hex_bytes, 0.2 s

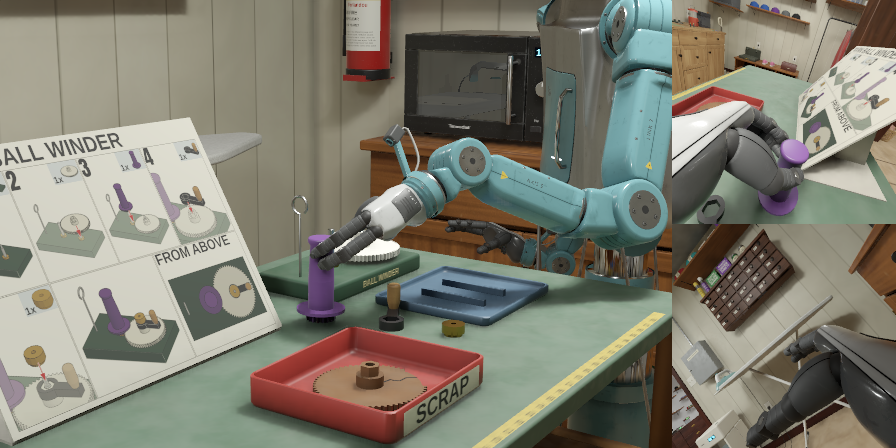R 293 525 2185, -87 -5 -50, -46 -29 84, 96, tips 15 -12 123, 21 106 124, 4 106 125. L -14 321 1260, -82 57 11, 13 0 99, 25, tips 15 -26 124, 21 -66 125, 5 -66 125. Base. Camera 1270, 0 22 98, 100 0 0

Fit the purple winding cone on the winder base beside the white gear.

80080080080080080000080080080080080080080080080090B8B26E277F7FE857E42800800800800800800800800800800800800
